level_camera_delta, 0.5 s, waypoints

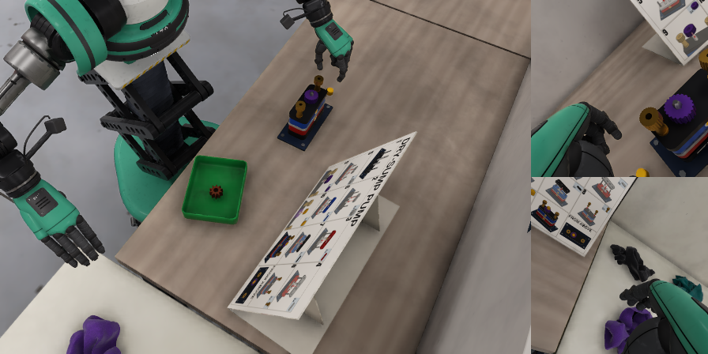R -345 790 351, 0 100 0, 74 0 -67, 96, tips 15 -12 123, 21 106 124, 4 106 125, -13 107 122, -28 104 102. L 183 893 865, 2 100 -3, -74 3 67, 33, tips 15 -14 125, 15 -79 125, 6 -44 74, -10 -40 66, -22 -39 60. Base. Camera 997, 1 86 51, 100 -1 0

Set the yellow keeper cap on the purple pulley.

R500500500t500500500 L510569517501477500493t500494500i500507500m500500499r500501500l501500500 B500500500
